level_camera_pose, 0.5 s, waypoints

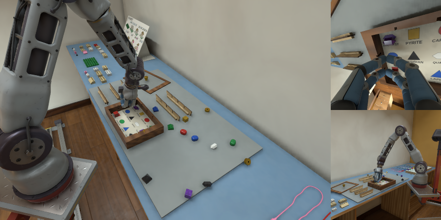R -203 565 747, -31 91 28, 33 38 -87, 0, tips 18 -5 147, 18 8 147, -18 5 147, -18 -7 146. Base. Camera 1402, 0 63 77, 100 0 0
R449641437469591528533538413000t500500500i500500500m500500500r500500500 B500500500

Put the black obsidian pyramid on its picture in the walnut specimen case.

R453637425475593525547535419050t500471500i500528499m500531499r500471500
